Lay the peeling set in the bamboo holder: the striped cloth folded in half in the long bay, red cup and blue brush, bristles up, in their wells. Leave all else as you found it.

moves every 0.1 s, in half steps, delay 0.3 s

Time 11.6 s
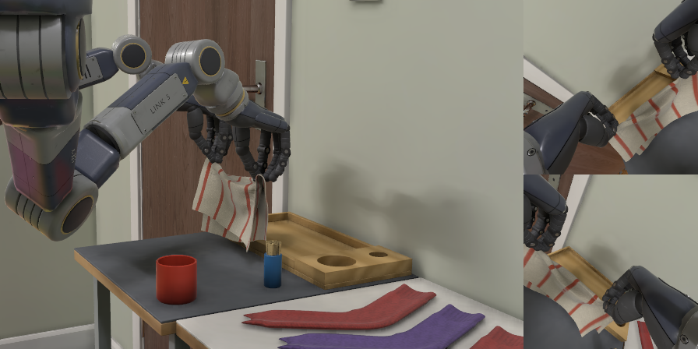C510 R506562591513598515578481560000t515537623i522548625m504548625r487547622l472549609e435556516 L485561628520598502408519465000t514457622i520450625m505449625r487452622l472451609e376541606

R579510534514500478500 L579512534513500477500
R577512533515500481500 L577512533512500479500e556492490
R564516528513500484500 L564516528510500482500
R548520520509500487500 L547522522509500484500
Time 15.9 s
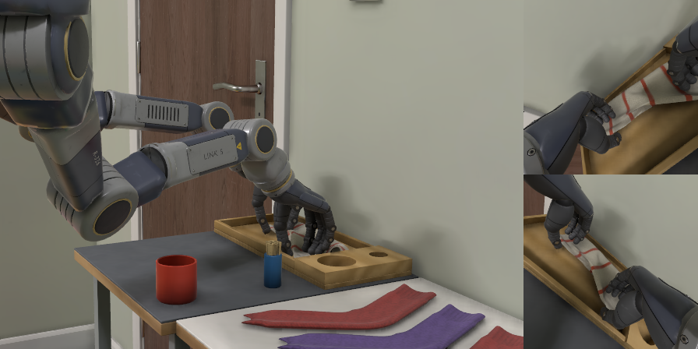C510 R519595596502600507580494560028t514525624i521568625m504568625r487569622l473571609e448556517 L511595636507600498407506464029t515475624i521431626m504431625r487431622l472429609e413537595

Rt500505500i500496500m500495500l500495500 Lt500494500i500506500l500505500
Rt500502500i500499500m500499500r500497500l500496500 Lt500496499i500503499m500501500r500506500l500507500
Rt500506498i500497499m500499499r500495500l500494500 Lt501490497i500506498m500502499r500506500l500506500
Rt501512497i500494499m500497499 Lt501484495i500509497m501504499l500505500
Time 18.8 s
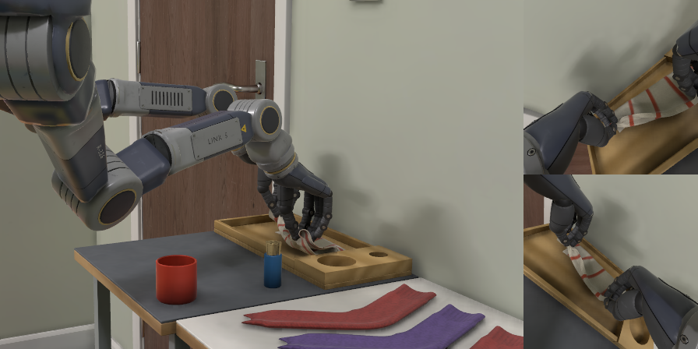C510 R519589596498600506580498559000t516543622i520557626m504554624r487551622l472553610e448553519 L511589636504600494407502464000t516456621i522444625m505444623r487447622l472445609e415533596

R504488500503498495500r500499500l500499500 L498488499503500495500
R512470507509498489500i500490496 L500470504508500486500
R517456511512500482500 L500456509511500481500e464508519
R520450513514500478500 L501450510511502476500e463506518
R524450515515500476500 L502448513512502475500
R527452517516500475500 L504452514512500475500
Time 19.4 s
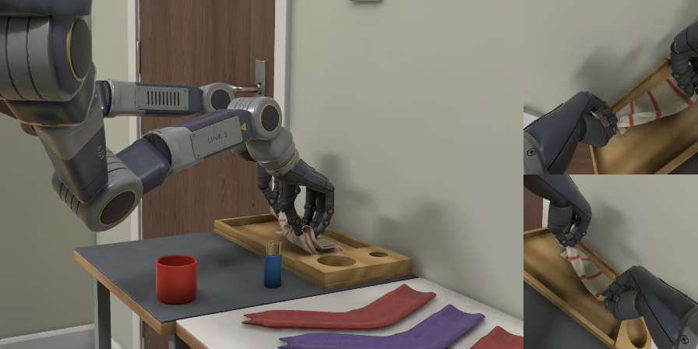C510 R521586597502600509580493560000t516543622i520556626m504553624r487550622l472552610e448553519 L512586636509600497407507464000t516456621i522444625m505444623r487447622l472445609e411535598

R531456519516500475500 L506456515512500475500
R534460521515500476500e507494504 L506458515513500473500
R531464522514498478500 L504464514512500475500
R529470518513498480500 L502472513510500478500
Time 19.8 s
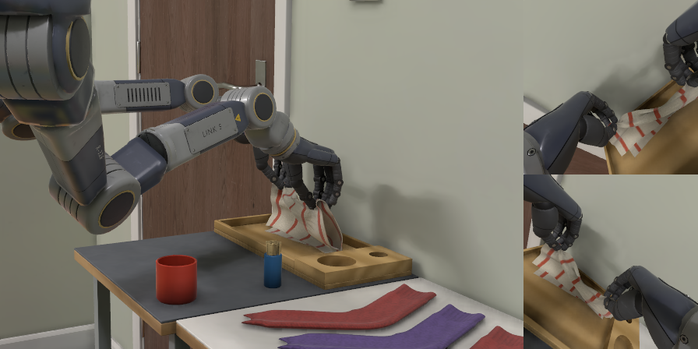C510 R527575602520596520576472558000t516543622i521556625m504553624r487550622l472552610e448554518 L513575640527596506410528467000t516456621i522444625m505444623r487447622l472445609e403537601

R519480511510500485500 L502480508508500486500
R508492502 L502490501
L499496497501500498500
Lr500501500
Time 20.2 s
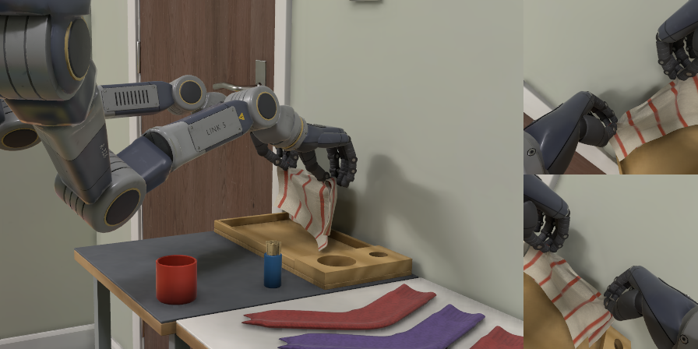C510 R535567607535589530570454555000t516543622i521556625m504553624r487550622l472552610e450554519 L515567644545588514417547470000t516456621i522444625m505444623r487447622l472445609e398541601

R499498497 L499498497
hold
hold
hold
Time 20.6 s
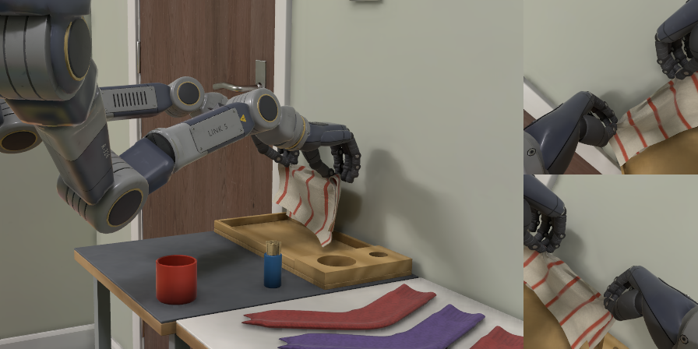C510 R536566608538587532569451554000t516543622i521556625m504553624r487550622l472552610e450554519 L516566645547587515418550471000t516456621i522444625m505444623r487447622l472445609e398542601

hold
hold
hold
hold
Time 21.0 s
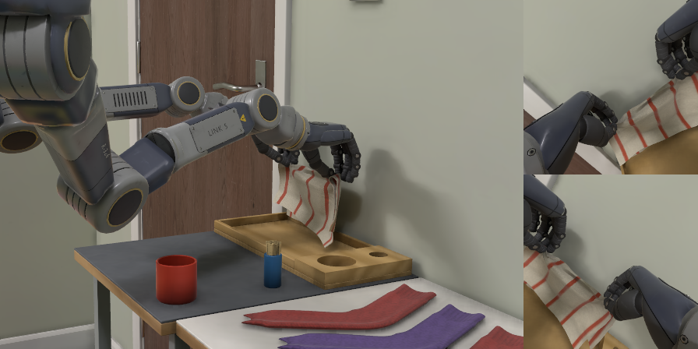C510 R536566608538587532569451554000t516543622i521556625m504553624r487550622l472552610e450554519 L516566645547587515418550471000t516456621i522444625m505444623r487447622l472445609e398542601

hold
hold
hold
hold
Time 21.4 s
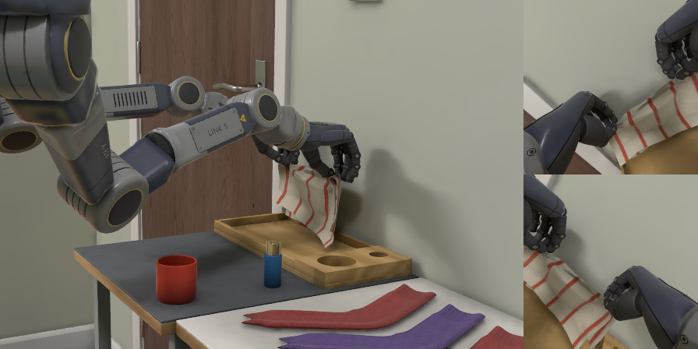C510 R536566608538587532569451554000t516543622i521556625m504553624r487550622l472552610e450554519 L516566645547587515418550471000t516456621i522444625m505444623r487447622l472445609e398542601

R483484486498500504500 L479486484498500504500
R464470474496500507500 L459474471496500507500
R451470469496500507500 L449474465496500507500
R448478467496500507500 L444484460495500509500
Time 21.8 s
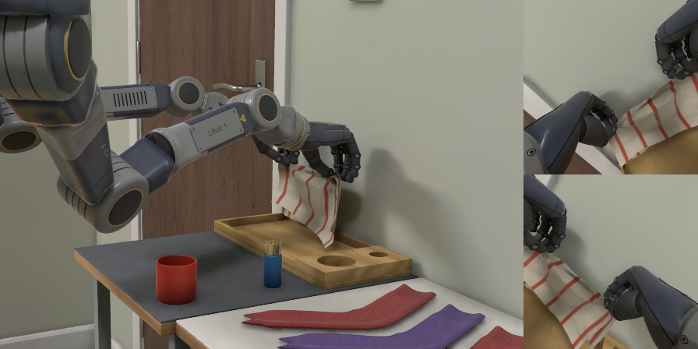C510 R536566608538587532569451554000t516543622i521556625m504553624r487550622l472552610e450554519 L516566645547587515418550471000t516456621i522444625m505444623r487447622l472445609e398542601

R449488465495500509500 L444494460495500509500e455512503
R450496466495500509500 L445504463495502509500
R454504468495500509500 L447510464495502509500
R460508473495500509500 L454512468495500509500
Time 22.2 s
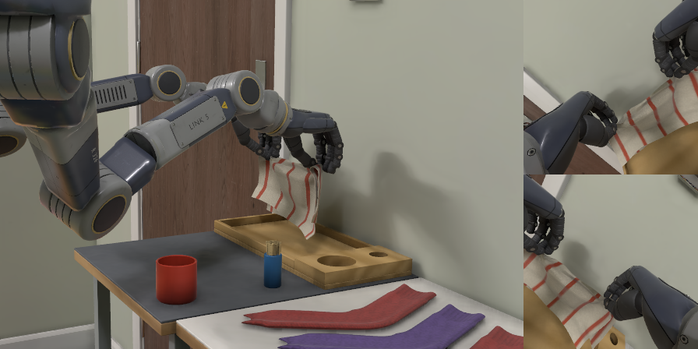C510 R526560602533590529571456555000t516543622i521556625m504553624r487550622l472552610e444557517 L505561638542590513416544469000t516456621i522444625m505444623r487448622l472445609e388545602

R479518484496500507500 L474520481495500509500
R500526496496500507500 L497528494496500507500
R513534505 L514532503
R520534509 L523532508499502502500
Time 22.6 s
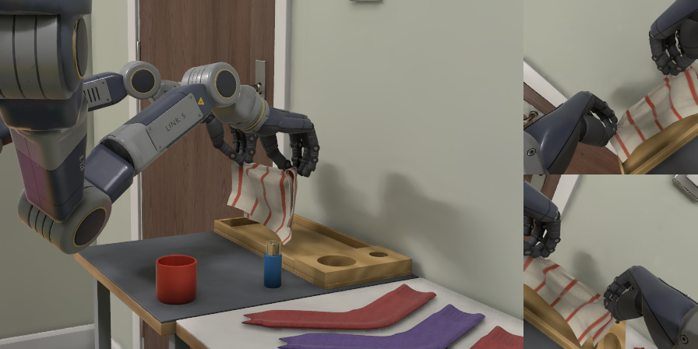C510 R515561596527593526574462556000t516543622i521556625m504553624r487550622l472552610e439560513 L493563631537592509413538468000t516456621i522444625m505444623r487448622l472445609e379549601

R523534508 L525532512
R522534510 L526530514
R524534511e511494506 L529530514
R524532511501500498500 L531530515503498499500
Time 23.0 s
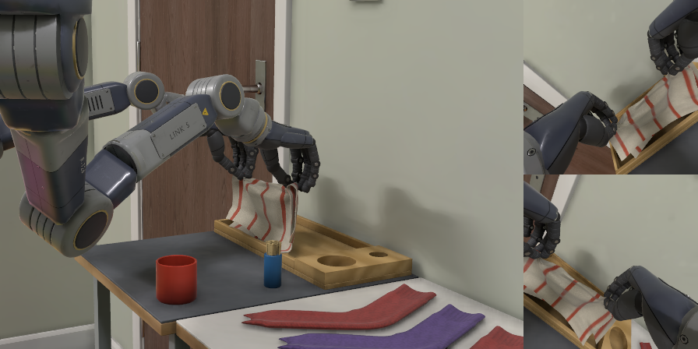C510 R517568596524594524575466557000t516543622i521556625m504553624r487550622l472552610e440561513 L495571631534594507412534468000t516456621i522444625m505444623r487448622l472445609e381550600

R524532511 L529530514
R526532510501500498500 L529530514502500496500e530492499
R524530511502500496500 L529528514
R524530511 L527526513502500496500
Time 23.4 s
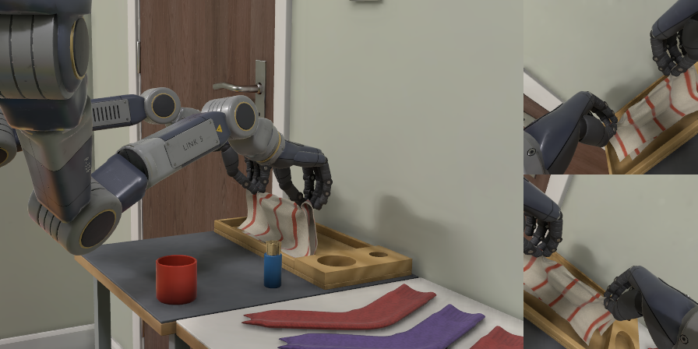C510 R522576599525594524575466557000t516543622i521556625m504553624r487550622l472552610e443560513 L501578635534594507412534467000t516456621i522444625m505444623r487448622l472445609e387549599

R524530511502500496500 L527524513503500495500
R525528512505500496500 L527524513505500496500
R525530512505500496500 L528524511505500496500
R524530511503500495500 L528524511503500495500
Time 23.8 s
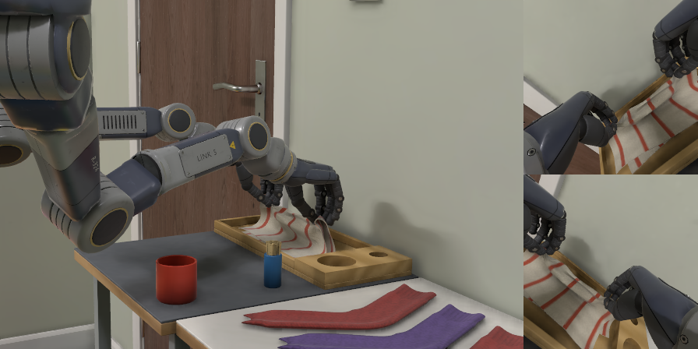C510 R528584602526593525574464557000t516543622i521556625m504553624r487550622l472552610e447559514 L508585639536593508412536468000t516456621i522444625m505444623r487448622l472445609e394548599

R524526511503500495500 L525524512
R520522509 L522520510502500496500
R511514504501500498500 L511510504
R503502499501500498500
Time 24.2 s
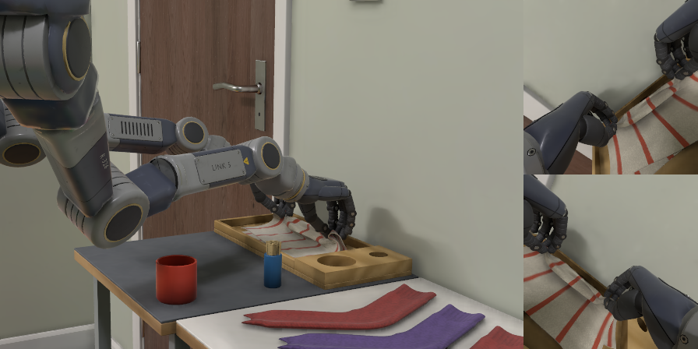C510 R534591606529592527573460556000t516543622i521556625m504553624r487550622l472552610e452558515 L515591642539592510414540469000t516456621i522444625m505444623r487448622l472445609e403547595

L497496496
hold
R500498496
hold
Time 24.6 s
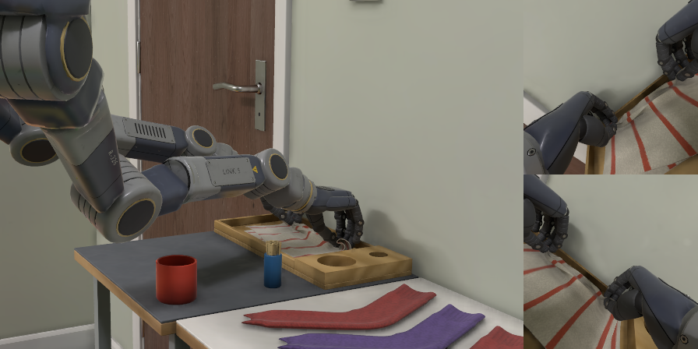C510 R537594608531591528572459556000t516543622i521556625m504553624r487550622l472552610e455556516 L518594644540591511414541469000t516456621i522444625m505444623r487448622l472445609e409545593

hold
L497496494
hold
hold
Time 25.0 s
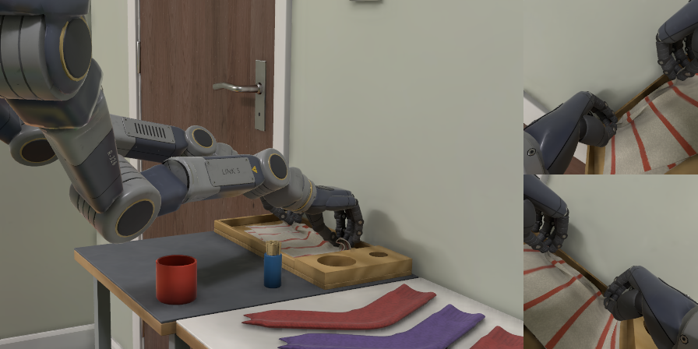C510 R537594607531591528572459556000t516543622i521556625m504553624r487550622l472552610e455556516 L518594644540591511414541469000t516456621i522444625m505444623r487448622l472445609e409545593

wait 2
R499496497t500509497i499492497m500498499r500501500l500501500 Lt501495498i499507498r500499500
Rt499500500i500498499m500503500r500507500l500505500 L497494496t500503501i499501499m500497501r500494500l500495500
R499494497t499490502i500505500m500509501r500513500l500512500 L497492496t500512503i499494501m499493502r500493499l499491500
R499494497t499486502i500507500m500510501r500510500 L499492497t500515503i500492501m499492502r500493499l500491500
R499494497t499487502i500508501m500508501r500508500l500506500 L499492497r500492500l501493500
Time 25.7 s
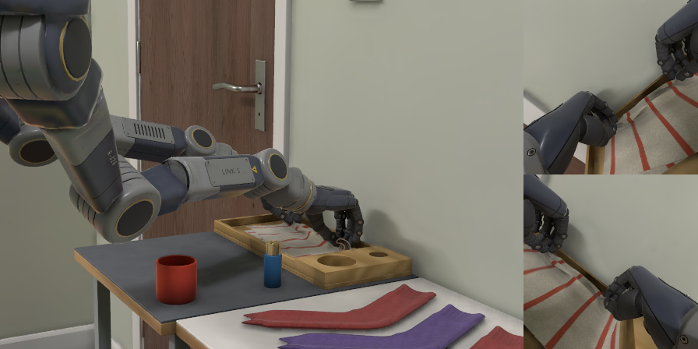C510 R537594607531591528572459556000t516543622i521556625m504553624r487550622l472552609e455556516 L518594644540591511414541469000t516456621i522444625m505444623r487447622l472445609e409546593

R499494497t500493500i500504500m500503500l500505500
R499494497t500498500 L497494496
R499492497 L497490496r500499500
R497478496 L496476495
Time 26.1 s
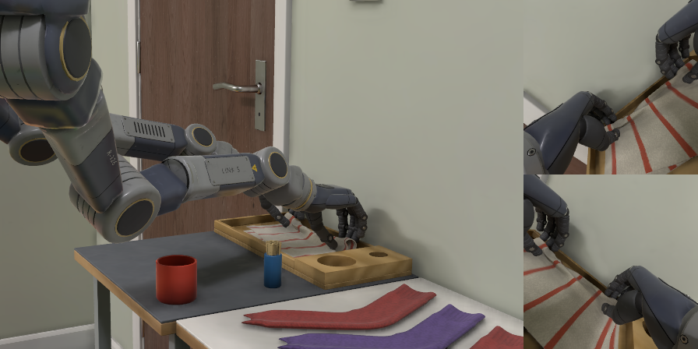C510 R537593607531591528572459556017t515531624i521563626m504564625r487562622l472563610e455556516 L518593644540591511414541469017t515469624i521437626m504437626r487439621l472435609e409545593

R496462495 L493462496
R490462492 L482462492
R483472489 L466470488e452504521
R480484487 L458484486e447510517
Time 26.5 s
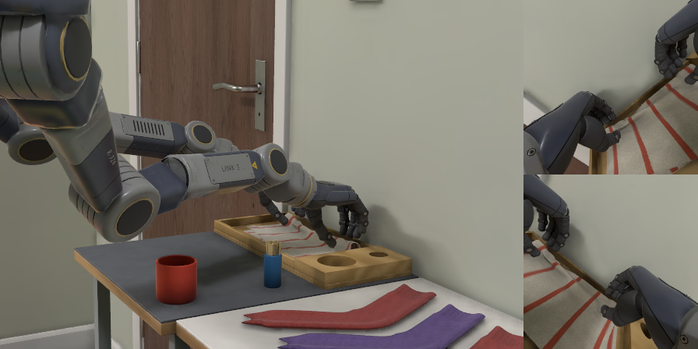C510 R537591607531591528572459556020t515529624i521564625m504564625r487564622l472567610e454556516 L518591644540591511414541469020t515471624i521436626m504436626r487435622l473433609e407545594

R482490488 L461490488
R490496490 L478496490
L494498494500500500500
hold
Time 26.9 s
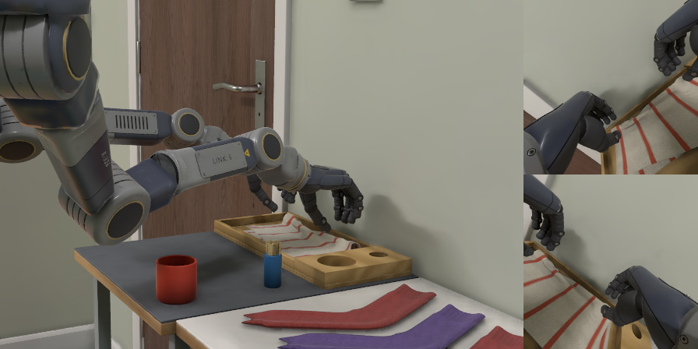C510 R534585606531591528572458556020t515529624i521564625m504564625r487564622l472567610e451558515 L512585643540591511414542469020t515471624i521436626m504436626r487435622l473433609e397546598

hold
hold
hold
R500502488494488503500 L500502496499500506500
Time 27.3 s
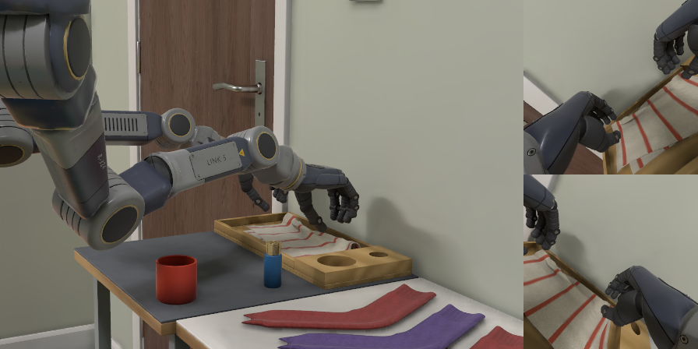C510 R533585605531591528572459556020t515529624i521564625m504564625r487564622l472567610e450559514 L509585642540591511415542469020t515471624i521436626m504436626r487435622l473433609e394548599

R499508481489474508500 L500506496495500513500
R499510477486470508500 L503506495494502515500
R499508477486470508500 L503508495494502515500
R498506478486468508500 L500506496494502515500
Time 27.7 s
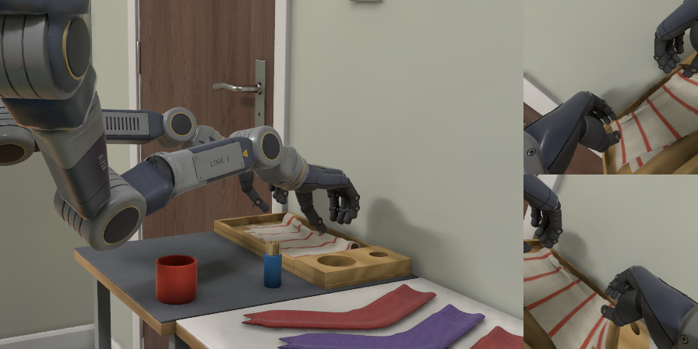C510 R533585603528592526569462562020t515529624i521564625m504564625r487564622l472567610e450559514 L509585642537592510413539469020t515471624i521436626m504436626r487435622l473433609e395547599

R497508480488468509500 L500506496494502515500
R496508482488468509500e530486507 L502506496495502513500
R498510483487470507500 L500508496493502512500
R499518486491480504500 L497518496495500509500
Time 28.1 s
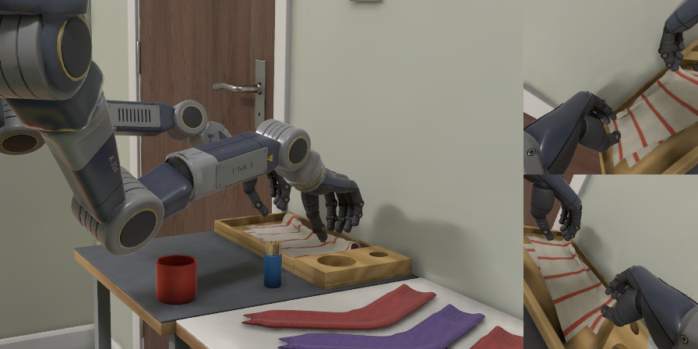C510 R532588599516596521554474580020t515529624i521564625m504564625r487564622l472567610e456560512 L509588641526596504409526468020t515471624i521436626m504436626r487435622l473433609e400542600

R500526488496490503500 L500526496500500504500
R497526494 L498526495499500502500
R497518496 L497516496
R491508495 L494508494
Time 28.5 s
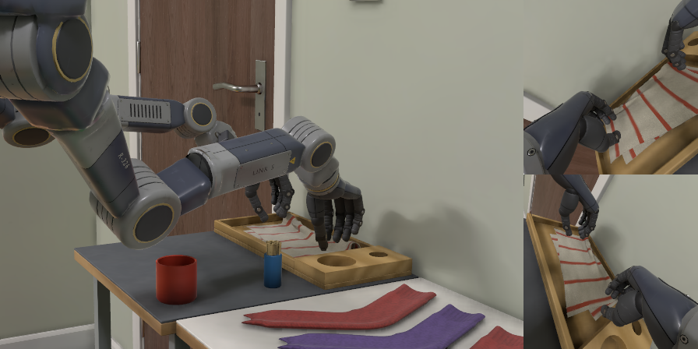C510 R531591596507598516539482590020t515529624i521564625m504564625r487564622l472567610e462558513 L509591641519598501407518468020t515471624i521436626m504436626r487435622l473433609e405539599

R486502492 L491502488
R483502493 L489500487
R483500493 L488500489
R482500495 L491500488
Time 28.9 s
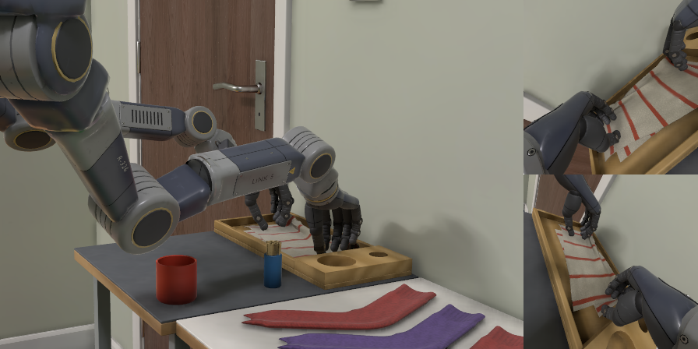C510 R530595595507598516539482591019t515530624i521564625m504564625r487564622l472567610e461559512 L508595640518598500407517468019t515470624i521436626m504436626r487435622l473433609e406541598

R483500493t500498500 L491500488t499502501
R483500493t500498501 L489500487e488500505
R483498493t500497501 L490496490
R489488496 L493486492
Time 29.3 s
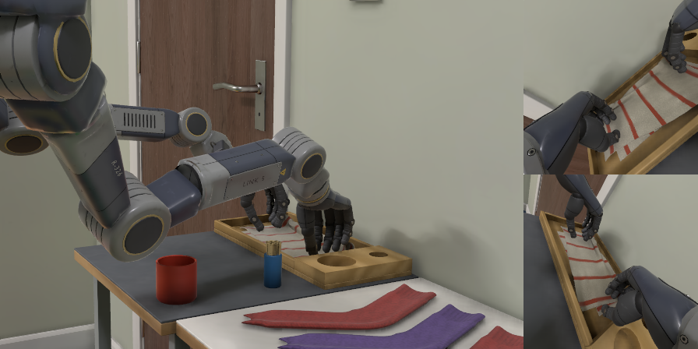C510 R527595594507598516539482591018t515531624i521564625m504564625r487564622l472567610e459561510 L506595638518598500407517468019t515470624i521436626m504436626r487435622l473433609e402543599

R496476498 L497476496t500503501
R501470498t501500500 L498468499t501501500
R501472498t500501500 L499470497t501499500
R499482497 L500482496
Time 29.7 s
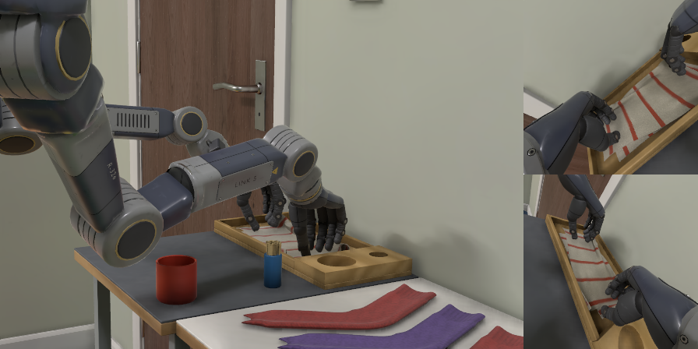C510 R524594593507598516539483590020t515529625i521564625m504564625r487564622l472567610e456562509 L505594636518598500407517468020t514471625i521436626m504436626r487435622l473433609e399543600

hold
hold
hold
hold
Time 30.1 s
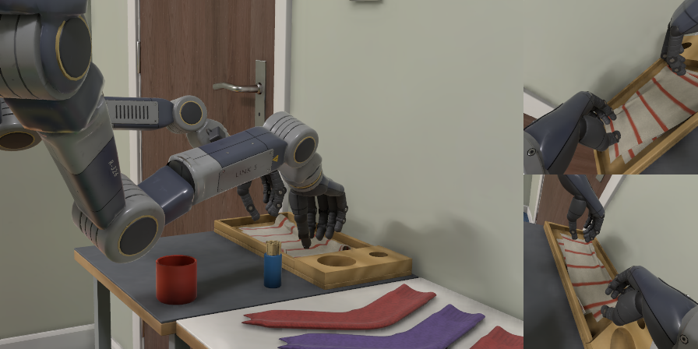C510 R524589593507598516539483590020t515529625i521564625m504564625r487564622l472567610e457561510 L505589637518598500407517468020t515471625i521436626m504436626r487435622l473433609e398541601

R504502502488500498500t500496499i500504500m500504500r500504500l501504500 L485498494504512500500
R506506506476500494500t500488499i500512500m500512500r500512500l501511500 L469498490507524499500
R505506507473500492500t500488500i500512500m500512500r500510500l500512500 L467502489507526499500
R505508507475500491500r500508500 L472506489505522498500
R505512503487500495500 L483512493503514499500
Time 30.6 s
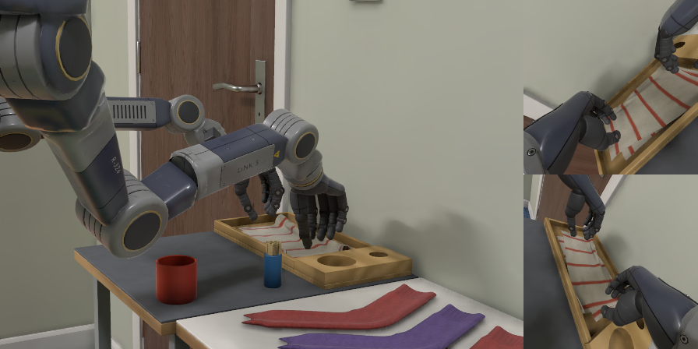C510 R525589594508599509539488591024t515527624i521566625m504566625r487567622l473569610e458560511 L503589636518598501405518475020t515471625i521436626m504436626r487435622l473433609e397542601

R503516499496500498500 L492516493
R502516496 L498514495
R499514497 L499512497
R499512497 L499510497
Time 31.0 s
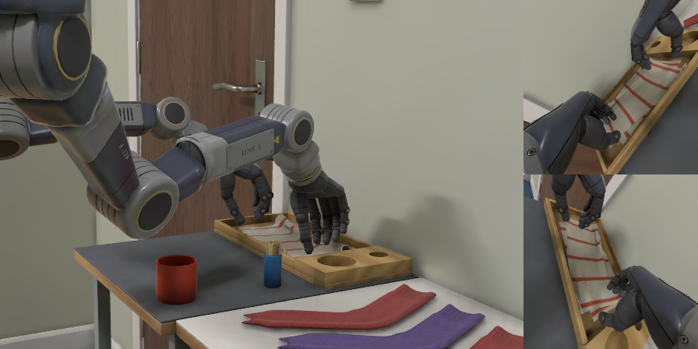C510 R526592595513599495538499592045t515517625i521577625m504577625r487577622l472579610e461555515 L498591635519598502403519488020t515471625i521436626m504436626r487435622l473433609e392545601

R499512497t500499500i500501500m500502500r500502500l500502500 L499508497
R501506498500506500500 L499504497
R504504497500514500500t500497500i500504500m500503500r500503500l500503500
R505504498500516500500
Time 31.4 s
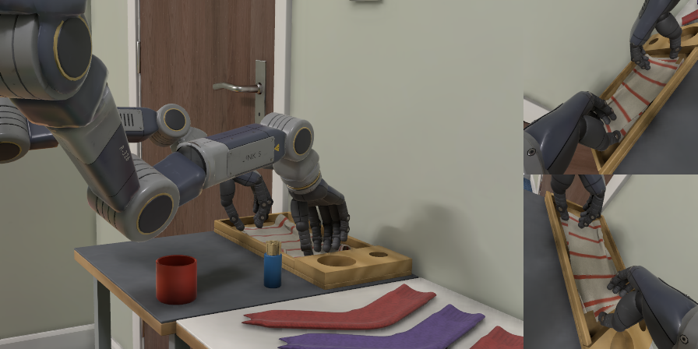C510 R526595595513599495538499592045t515516625i521577625m504577625r487577622l472579610e461556514 L498594635519598502403519488020t515471625i521436626m504436626r487435622l473433609e392546600

R505504498500516500500t501496500i500506500m500503500r500503500l500503500
R505504498500516500500t501496500i500506501
R505504498500516500500t501495499i500507500m500503500r500504500l500503500
R504504497500514500500t501495499i500506500 Lt500500499
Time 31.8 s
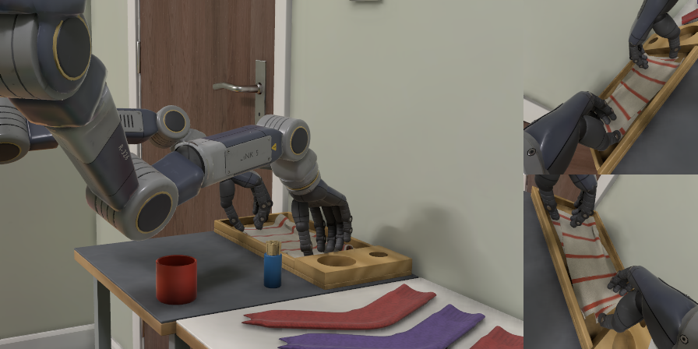C510 R527595595513599495545499589050t514514625i521578625m504580625r487580622l472582610e461555515 L498594635519598502403519488019t515470625i521436626m504436626r487435622l473433609e392547600

R504504497500512500500t501493500i500507500m500503500r500504500l501503500 Lt500501499
R505504498500512500500i500507500
R505504498499512502500t500493500i500507500m500504500r500503500l500503499
R504504497499512502500i500505500
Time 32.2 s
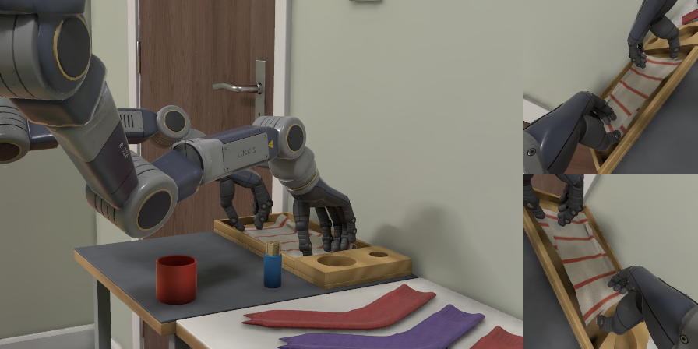C510 R528595595513599494556498583059t515510624i521584625m504583625r487584622l472586610e460555516 L498594635519598502403519488019t515470624i521436626m504436626r487435622l473433609e392547600

R504504497500510500500t501493500i500502500m500504500r500504500l500504499
R504504497500510500500t501494500m500503500 L499498497
R504504497500510500500
hold
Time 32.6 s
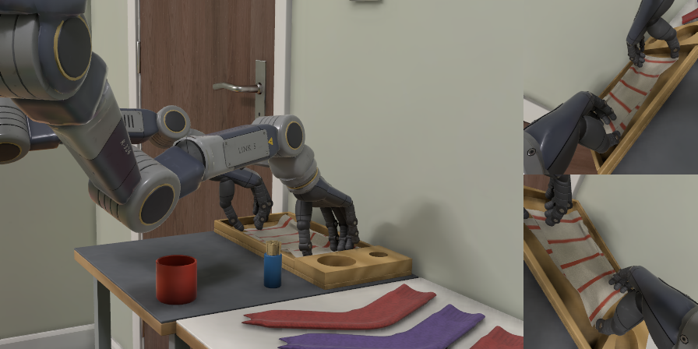C510 R530596595511599492563499577069t515504624i521591625m504587625r487587622l473587610e461553517 L498595635519598502403519488020t515471624i521436626m504436626r487435622l473433609e392547600

Rt501498500i500501500
R499504497t501499500
R499500497t501500500 L499496497
R497488496t501501500r500498500l500499500 L499484497
R497474496t500507501i500497500m500498500r500494500l500496501e495492509 L499470497
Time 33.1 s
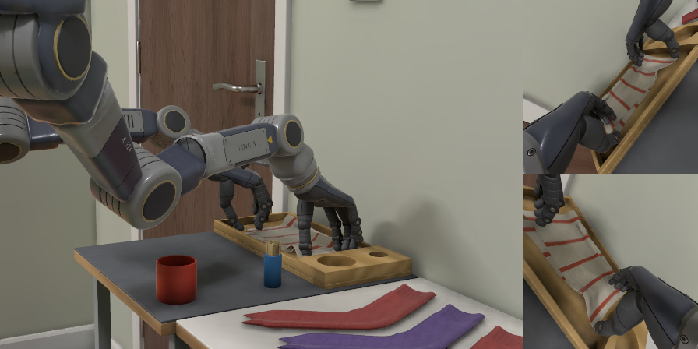C510 R531596596511599492567498574074t515501624i521590625m504590625r487590622l473591609e462552517 L498595635519598502403519488020t515471624i521436626m504436626r487435622l473433609e392547600

R499464497t500511501i500495500m500497500 L499464497
R499466497t500501500i500499500m500501500r500502500l499505498 L499466497e499482511
R499478497m500502500l499507498 L499478497
hold
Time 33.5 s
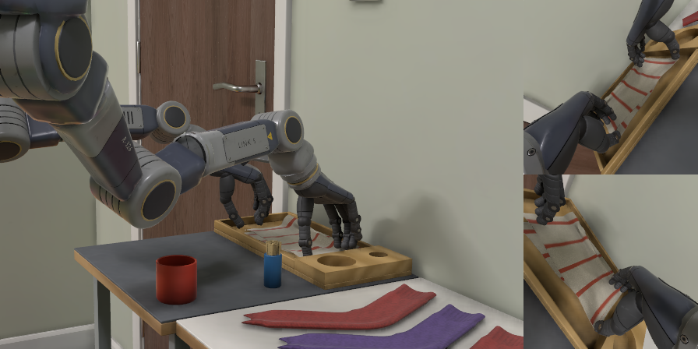C510 R530593596511599492567499574072t515503624i521590625m504589625r487588622l473587610e461552518 L498591635519598502403519488020t515471624i521436626m504436626r487435622l473433609e392546600

Rl499505499
hold
hold
hold
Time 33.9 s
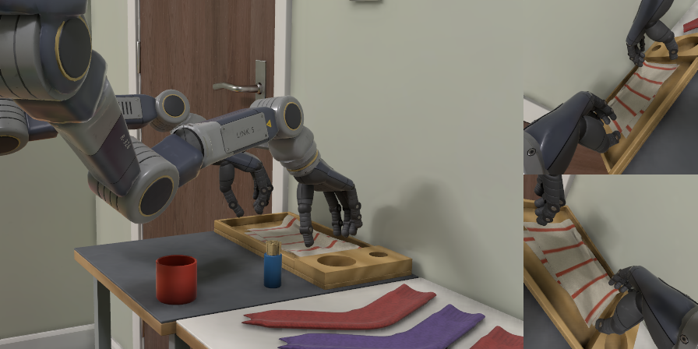C510 R530588596511599492567499574070t515504624i521589625m504590625r487589622l473589609e460551519 L498587635519598502403519488020t515471624i521436626m504436626r487435622l473433609e391544602

R499472497t500495500i500505500m500505500r500505500l500504498 L499472497
R498444495502500501500 L499444497
R487428486l500503499 L492426498
R472432473503500504500t500499500m500501500 L485422499502498501500
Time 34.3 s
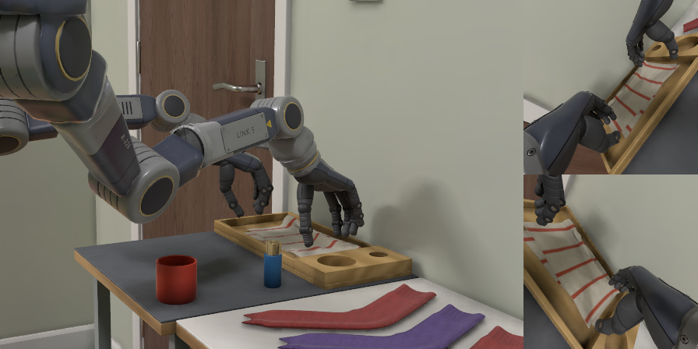C510 R530589596511599492567499574070t515504624i521589625m504590625r487590622l472592608e461551519 L498587635519598502403519488020t515471624i521436626m504436626r487435622l473433609e391544602

R449454456502500505500 L469424503499488506500e479464522
R433480440502498505500 L451430505496478511500e470460525
R425494433503498504500 L436438508495472513500e463464521
R421498432502500505500 L429442509495472513500
